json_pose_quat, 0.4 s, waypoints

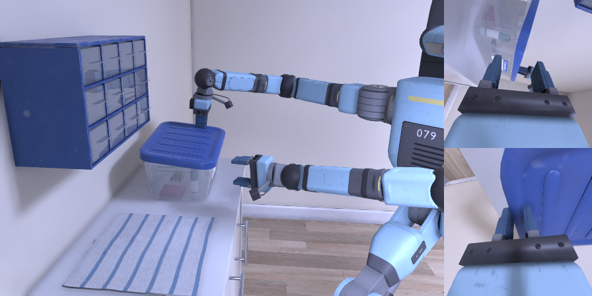R 426 -770 187, 2 -13 -99, 70 71 -8, 21. L 546 -412 134, 40 -91 -7, 9 -4 100, 56. Camera 1261 407 557, -59 -74 -31, -78 62 0
{"right": {"position": [0.426, -0.770, 0.187], "rotation": [0.036, 0.379, 0.923, -0.056], "gripper": 0.021}, "left": {"position": [0.546, -0.412, 0.134], "rotation": [0.671, 0.711, 0.174, 0.120], "gripper": 0.056}}

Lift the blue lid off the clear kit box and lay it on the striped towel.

{"right": {"position": [0.424, -0.764, 0.188], "rotation": [0.040, 0.379, 0.923, -0.057], "gripper": 0.000}, "left": {"position": [0.550, -0.437, 0.132], "rotation": [0.676, 0.709, 0.156, 0.127]}}
